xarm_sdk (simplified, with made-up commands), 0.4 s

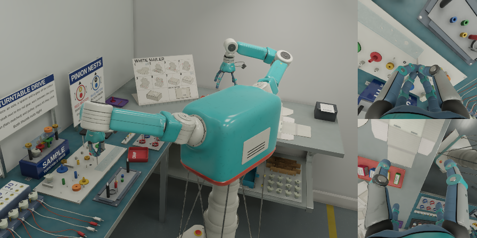R 341 -375 243, 1 1 -100, 0 100 1, 126, tips 0 -73 123, 72 0 123, 0 72 123, -72 0 123. L 408 424 88, 0 0 -100, -94 -33 0, 0, tips 0 6 122, 6 0 123, 0 -7 123, -7 0 123. Base. Camera -705 1066 925, 62 -64 -46, -70 -71 5
right.set_servo_cartesian([340.5, -374.7, 242.7, 179.2, 0.3, 180.0])
right.set_gripper_position(850)
right.move_thumb(0.0, -72.6, 123.2)
right.move_index(72.4, 0.0, 123.3)
right.move_middle(0.0, 72.4, 123.3)
right.move_ring(-72.4, 0.0, 123.3)
left.set_servo_cartesian([407.7, 424.3, 88.0, -179.8, 0.0, -70.8])
left.set_gripper_position(0)
left.move_thumb(0.0, 6.4, 122.4)
left.move_index(6.2, 0.0, 123.2)
left.move_middle(0.0, -6.7, 122.5)
left.move_ring(-6.7, 0.0, 123.2)
base.move(0.0, 0.0, 0.0)

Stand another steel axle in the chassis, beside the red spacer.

right.set_servo_cartesian([340.7, -374.5, 243.2, 179.2, 0.4, 180.0])
left.set_servo_cartesian([310.9, 420.8, 90.4, -180.1, 0.0, -79.6])
left.move_thumb(0.0, -3.6, 116.3)
left.move_index(-10.8, 0.0, 111.8)
left.move_middle(0.0, 8.5, 112.9)
left.move_ring(9.9, 0.0, 113.2)
